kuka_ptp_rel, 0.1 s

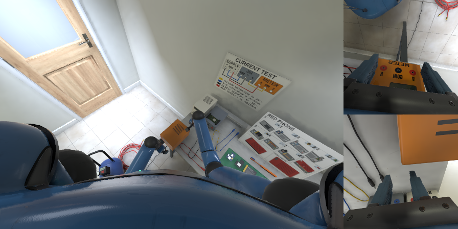R joints -14 9 85 -6 -87 47, 512 -129 72, 14 -7 -99, 54 84 2, 40. L joints -19 -22 114 5 -77 -20, 329 108 64, 20 -16 -97, 62 78 0, 94. Torso joints 795. Base. Camera 99 7 906, 52 6 -85, 12 -99 0

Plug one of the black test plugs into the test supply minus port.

R: PTP_REL {A1 1.17, A2 -2.69, A3 2.26, A4 -1.75, A5 2.77, A6 -2.44}
R: GRIP(28.4)
L: PTP_REL {A1 -0.05, A2 0.05, A3 -0.04, A4 -0.02, A5 -0.02, A6 0.05}
